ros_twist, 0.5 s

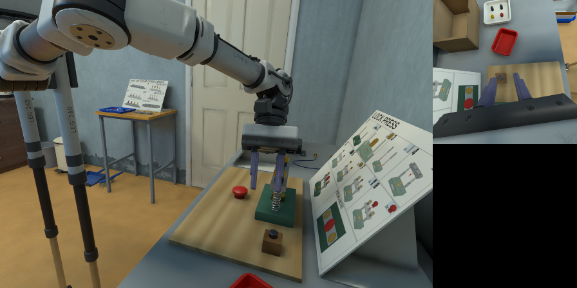R 789 155 143, 18 -53 -83, -95 -32 0, 36. Base. Camera 901 -260 352, -46 84 -29, 87 49 4

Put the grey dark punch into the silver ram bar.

twist: {linear: {x: 0.029, y: -0.037, z: -0.053}, angular: {x: -0.32, y: -0.29, z: 1.63}}
gripper: {position: 0.036}
cmd_vel: {linear: {x: 0.000, y: 0.000}, angular: {z: 0.000}}
